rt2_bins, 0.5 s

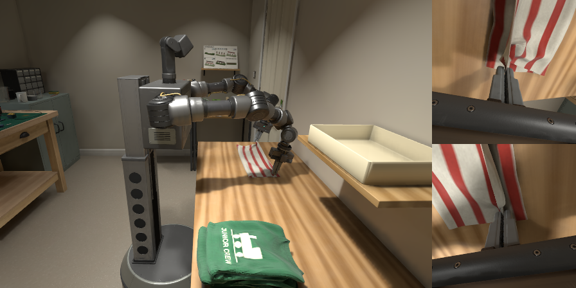R 581 -48 22, -24 -1 -97, 97 6 -24, 3. L 548 369 50, -35 -12 -93, -93 -6 36, 2. Base. Camera 278 -1145 566, 0 94 -34, 100 1 2

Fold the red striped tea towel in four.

0 128 128 128 128 128 128 246 116 128 128 126 130 128 255 128 128 128
